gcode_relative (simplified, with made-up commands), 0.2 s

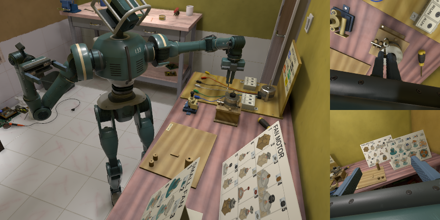R 282 -351 380, 85 53 -7, 53 -85 -2, 110. L 366 479 220, 1 -1 -100, 55 84 0, 8. Base. Camera 1212 -329 804, -73 37 -57, 44 90 3

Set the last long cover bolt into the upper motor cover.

T2 G91 G1 X-1.9 Y7.7 Z-4.0 A0.1 B0.2 C1.1 S8.1
